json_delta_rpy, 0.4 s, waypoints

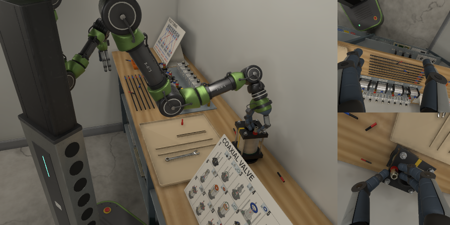R 479 -576 1057, 0 0 -100, 16 99 0, 21, tips 0 -19 146, 12 18 147, -12 19 147. L 414 319 1123, 0 0 -100, 42 91 0, 126, tips 0 75 145, 12 -74 147, -12 -74 147. Base. Camera -518 -900 1780, 65 52 -55, 63 -78 1

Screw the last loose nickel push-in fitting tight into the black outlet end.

{"right": {"position": {"x": 12.3, "y": 10.9, "z": 35.2}, "rotation": {"roll": 0.1, "pitch": 0.1, "yaw": 10.1}, "thumb": {"thumb_x": 0.0, "thumb_y": 0.1, "thumb_z": 0.0}, "index": {"index_x": 0.0, "index_y": -0.1, "index_z": 0.0}, "middle": {"middle_x": 0.0, "middle_y": -0.3, "middle_z": 0.0}}, "left": {"position": {"x": 0.0, "y": 0.1, "z": 0.0}}, "base": {"forward": 0.1, "left": -0.1, "turn_left": 0.0}}
